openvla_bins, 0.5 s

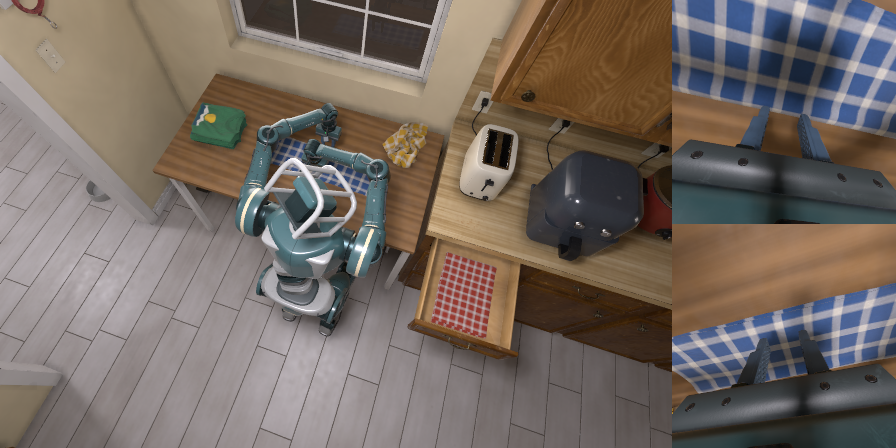R -87 -256 1670, 4 25 97, -93 -34 12, 39. L -37 -377 1729, -4 49 87, -93 -33 14, 39. Base. Camera 2278, 2 -42 -91

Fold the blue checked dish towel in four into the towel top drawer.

128 138 159 128 130 127 92 127 140 158 129 128 128 89 128 128 128
